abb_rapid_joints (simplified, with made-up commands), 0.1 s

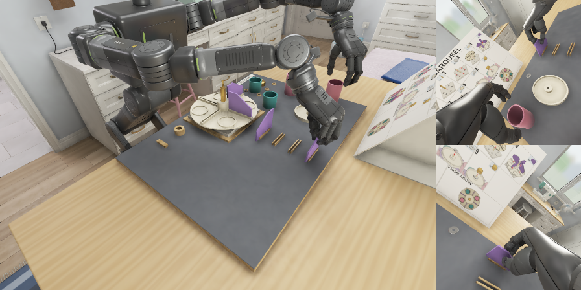R joints 97 2 -82 41 -118 67 -138, 722 2 955, 0 0 -100, 100 0 0, 0, tips 15 40 124, 23 54 125, 6 54 125, -10 40 64, -21 40 57. L joints 116 40 -111 65 112 -53 -10, 661 288 992, 0 0 -100, -86 50 0, 67, tips 15 -6 124, 23 -88 125, 6 -88 125, -10 -40 66, -21 -39 60. Torso joints 232. Base. Camera 839 -500 1341, -51 55 -66, 76 65 -5
T_ROB_R: MoveAbsJ [97.0,2.2,-82.3,40.8,-118.1,66.6,-137.5], v10, fine, tool0;
T_ROB_R: g_MoveTo 0.0;
T_ROB_R: Set_thumb [14.9,39.9,124.0];
T_ROB_R: Set_index [23.2,54.4,125.1];
T_ROB_R: Set_middle [6.0,54.1,125.2];
T_ROB_R: Set_ring [-9.9,40.4,63.6];
T_ROB_R: Set_little [-20.9,39.6,57.0];
T_ROB_L: MoveAbsJ [115.8,39.9,-111.1,65.2,111.6,-53.3,-9.7], v10, fine, tool0;
T_ROB_L: g_MoveTo 67.1;
T_ROB_L: Set_thumb [14.6,-5.6,124.2];
T_ROB_L: Set_index [23.3,-87.7,125.3];
T_ROB_L: Set_middle [6.4,-87.8,125.2];
T_ROB_L: Set_ring [-10.2,-39.9,65.7];
T_ROB_L: Set_little [-21.0,-38.7,59.6];
Set_torso [231.8];
Set_base [0.0,0.0,0.0];

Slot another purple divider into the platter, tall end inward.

T_ROB_R: MoveAbsJ [99.9,5.1,-81.6,46.7,-117.1,70.8,-135.5], v300, fine, tool0;
T_ROB_R: Set_thumb [16.1,52.7,119.2];
T_ROB_R: Set_index [22.0,48.8,123.1];
T_ROB_R: Set_middle [5.5,47.6,122.0];
T_ROB_R: Set_ring [-9.9,40.5,61.3];
T_ROB_R: Set_little [-20.5,39.6,55.0];
T_ROB_L: MoveAbsJ [115.9,39.9,-111.2,65.4,111.5,-53.3,-9.6], v10, fine, tool0;
T_ROB_L: Set_thumb [14.7,-5.7,124.3];
T_ROB_L: Set_index [23.3,-87.8,125.3];
T_ROB_L: Set_middle [6.4,-87.8,124.9];
T_ROB_L: Set_ring [-10.3,-39.8,65.7];
T_ROB_L: Set_little [-20.8,-38.7,59.1];
Set_base [0.1,0.1,0.0];
